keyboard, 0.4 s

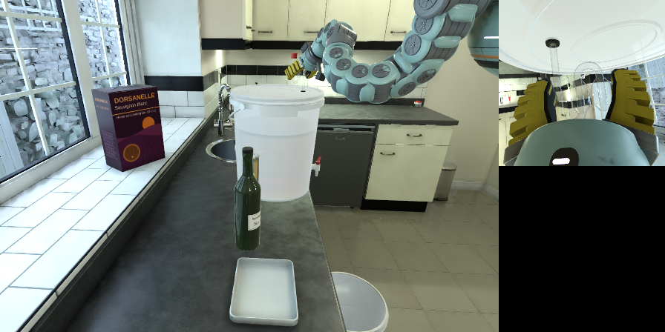R 181 105 1111, -38 65 66, -87 -1 -49, 63. Camera 565, 0 39 92, 100 0 0

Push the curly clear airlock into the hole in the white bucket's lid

> d1 r4 x11
